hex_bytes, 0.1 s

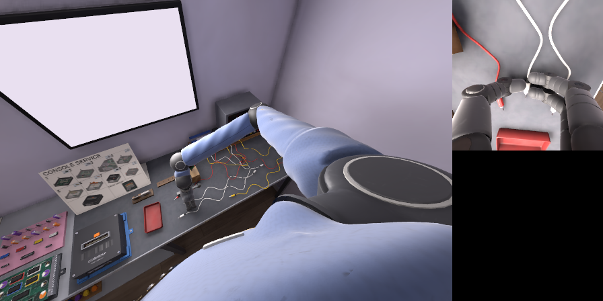R -229 921 325, -9 99 -5, 45 0 -89, 3, tips 0 -14 159, 15 10 160, -15 12 161. Base. Head -29 52. Camera 927, 0 79 62, 100 0 0

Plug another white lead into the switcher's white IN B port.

8018007F6800800800FFF800800800800800800800800800800800800800800
